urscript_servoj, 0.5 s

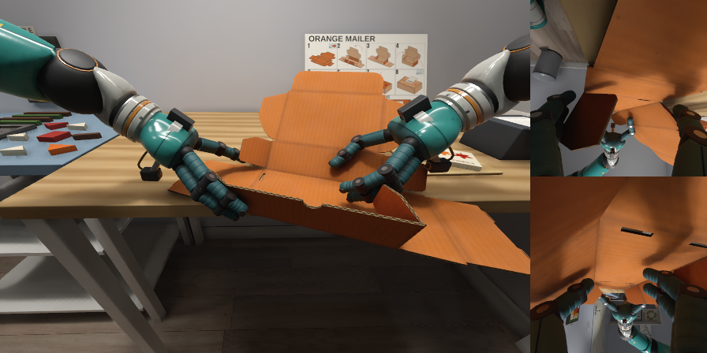R joints 93 75 -103 105 -25 28 -3, 460 -130 838, 4 76 -64, -100 4 -3, 66, tips 0 -42 146, 12 41 147, -12 42 147. L joints 87 64 -92 104 -43 24 18, 458 44 827, 2 -79 -62, 100 2 0, 126, tips 0 82 141, 12 -65 147, -12 -77 145. Torso joints 439. Base. Head 0 32. Camera 194 0 999, 85 0 -53, 0 -100 0
servoj([1.6305, 1.3079, -1.7940, 1.8387, -0.4360, 0.4932, -0.0488]) # right
rq_move(121) # right
set_thumb([0.000, -0.042, 0.146]) # right
set_index([0.012, 0.041, 0.147]) # right
set_middle([-0.012, 0.042, 0.147]) # right
servoj([1.5148, 1.1153, -1.6044, 1.8189, -0.7532, 0.4272, 0.3181]) # left
rq_move(0) # left
set_thumb([0.000, 0.082, 0.141]) # left
set_index([0.012, -0.065, 0.147]) # left
set_middle([-0.012, -0.077, 0.145]) # left
set_torso([0.439])
set_base([0.000, 0.000, 0.0000])
set_head([-0.0006, 0.5574])

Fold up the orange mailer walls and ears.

servoj([1.6293, 1.3089, -1.7937, 1.8386, -0.4353, 0.4929, -0.0498]) # right
set_middle([-0.012, 0.041, 0.146]) # right
servoj([1.5155, 1.1155, -1.6058, 1.8193, -0.7539, 0.4260, 0.3194]) # left
rq_move(1) # left
set_thumb([0.000, 0.077, 0.145]) # left
set_index([0.012, -0.061, 0.147]) # left
set_middle([-0.012, -0.072, 0.146]) # left
set_base([0.000, 0.000, 0.0001])
